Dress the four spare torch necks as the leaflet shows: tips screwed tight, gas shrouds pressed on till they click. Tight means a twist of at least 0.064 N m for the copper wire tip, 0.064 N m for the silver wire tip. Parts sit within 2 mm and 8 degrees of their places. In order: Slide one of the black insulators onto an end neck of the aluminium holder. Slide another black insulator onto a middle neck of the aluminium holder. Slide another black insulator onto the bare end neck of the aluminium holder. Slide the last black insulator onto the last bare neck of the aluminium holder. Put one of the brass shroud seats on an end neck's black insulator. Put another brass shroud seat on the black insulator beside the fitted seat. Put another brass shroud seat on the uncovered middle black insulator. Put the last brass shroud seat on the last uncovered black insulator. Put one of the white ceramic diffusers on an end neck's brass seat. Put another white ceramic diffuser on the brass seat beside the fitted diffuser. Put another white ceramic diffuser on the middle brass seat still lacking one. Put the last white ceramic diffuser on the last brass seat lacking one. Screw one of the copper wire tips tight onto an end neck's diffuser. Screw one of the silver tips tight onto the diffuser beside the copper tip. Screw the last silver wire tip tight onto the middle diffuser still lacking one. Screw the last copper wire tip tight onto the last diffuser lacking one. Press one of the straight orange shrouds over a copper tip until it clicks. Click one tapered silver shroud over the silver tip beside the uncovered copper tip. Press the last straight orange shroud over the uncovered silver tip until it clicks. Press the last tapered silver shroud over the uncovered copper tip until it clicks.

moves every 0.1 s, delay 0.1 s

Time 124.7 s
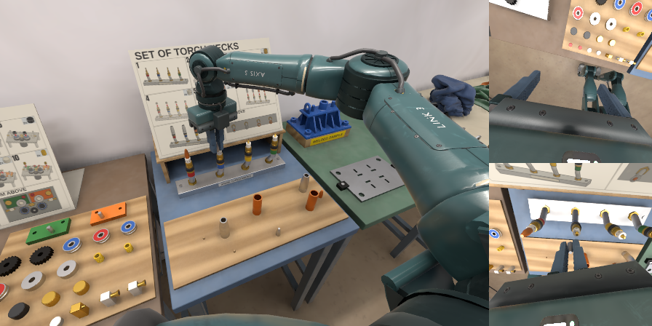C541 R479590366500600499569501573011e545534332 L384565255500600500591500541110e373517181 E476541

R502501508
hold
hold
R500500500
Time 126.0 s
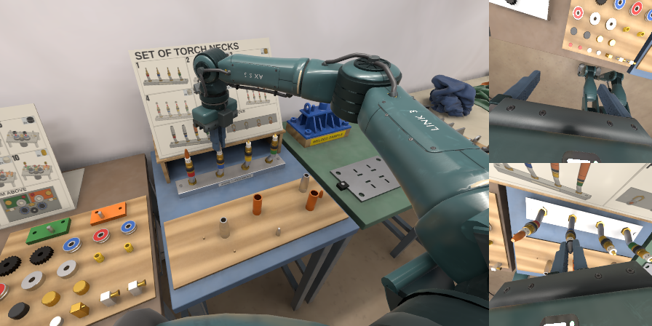C541 R479594369500600499569501572011e544536332 L384565255500600500591500541110e373517181 E476541

R500500501500553500500
R500500501500555500500
R500500501500555500500
R500500501500555500500
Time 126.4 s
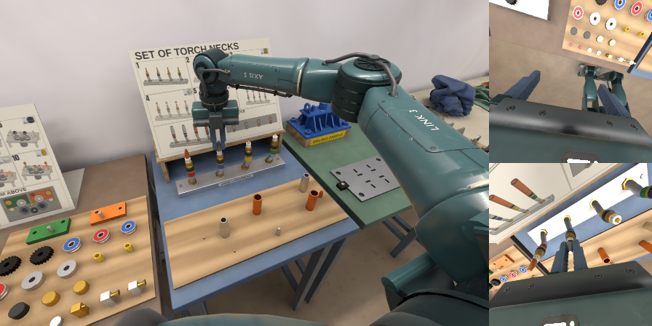C541 R479594369500600499600500491011e544535332 L384565255500600500591500541110e373517181 E476541

R500500501500555500500
R500500501500555500500
R500500501500555500500
R500500500500555500500e499495500
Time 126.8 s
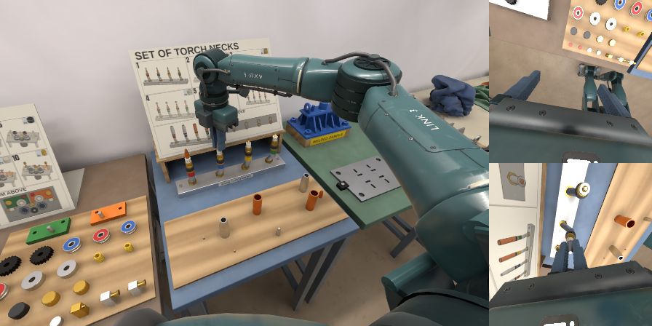C541 R479594369500600499561499421011e544535332 L384565255500600500591500541110e373517181 E476541

R500500500500555500500
R500500500500555500500
R500500500500555500500
R500500500500555500500
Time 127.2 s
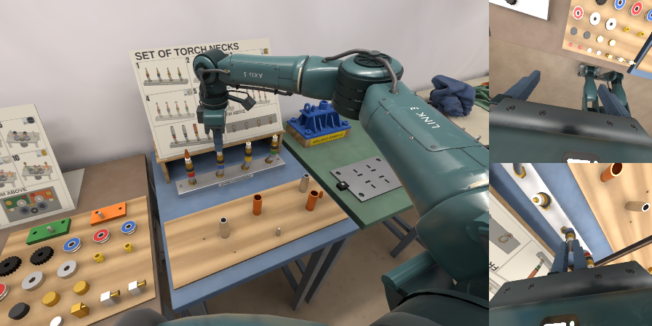C541 R479594369500600499482499402011e544534332 L384565255500600500591500541110e373517181 E476541

R500500500500555500500
R500500500500555500500
R500500501500555500500
R500500501500555500500e499494499
